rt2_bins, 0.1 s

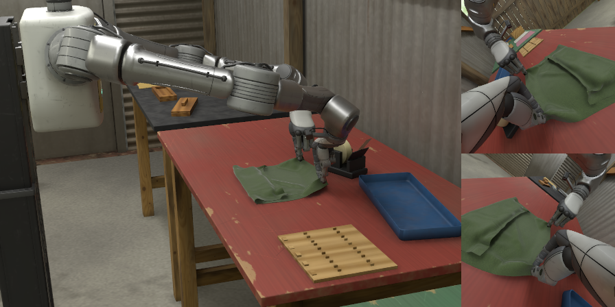R 711 -117 40, 1 0 -100, 7 100 0, 0, tips 18 44 133, 19 58 134, 7 49 68, -11 47 60. L 720 88 39, 2 0 -100, 7 100 0, 0, tips 17 -41 135, 18 -56 136, 7 -47 72, -11 -45 63. Base. Camera 49 -1749 680, 23 92 -31, 97 -25 -4

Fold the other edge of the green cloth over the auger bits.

0 117 128 138 127 120 128 255 128 128 128 128 128 128 128 128 128 128 128 128 118 129 138 127 121 128 255 128 128 128 128 128 128 128 128 127 128 128 128 128 128 128
